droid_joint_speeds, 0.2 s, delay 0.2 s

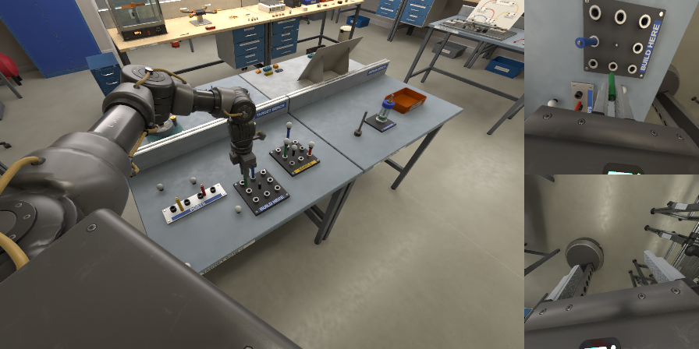R joints -24 121 15 119 -66 18 133, 391 -499 373, 0 0 -100, 0 -100 0, 110. L joints 84 42 -109 77 -67 1 -83, 559 388 149, -1 0 -100, -50 -87 1, 12. Torso joints 934. Base. Head 32 49. Camera 118 40 777, 56 35 -75, 52 -85 0

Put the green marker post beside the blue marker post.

[-0.02, 0.00, 0.00, -0.02, 0.01, 0.00, -0.02, 0.00, -0.01, -0.02, -0.01, -0.01, 0.01, -0.03, 0.02, 1.00, 0.000, 0.000, 0.000, 0.00, 0.00, 0.00]
